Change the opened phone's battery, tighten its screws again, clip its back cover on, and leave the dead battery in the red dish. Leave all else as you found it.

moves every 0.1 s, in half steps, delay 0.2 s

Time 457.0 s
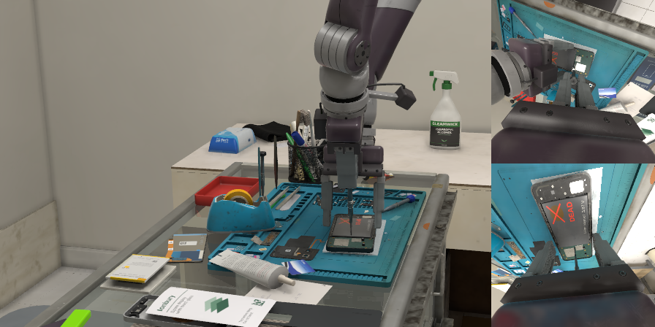C515 R540613569495597476598500480072e582502598 L537590556508594533481534408014e557470536

R505502507 L504500502
R507506513 L504502502
R505506511
R504504504 L502502500
L502502500
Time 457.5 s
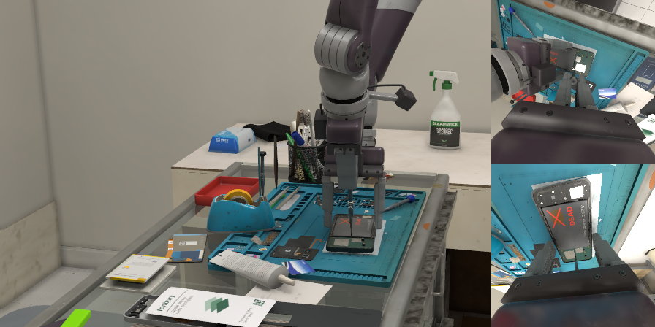C515 R541614571495597476598500480072e582502599 L537590557508594533481534408014e557471536

R502500500 L504502500
R502500500
hold
hold
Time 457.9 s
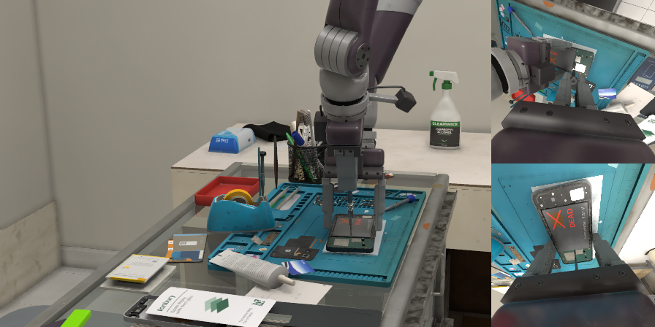C515 R541614571495597476598500480072e582503599 L537591556508594533481534408014e556471536

R504500502
hold
hold
R502502502
R502504502
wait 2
L502500502
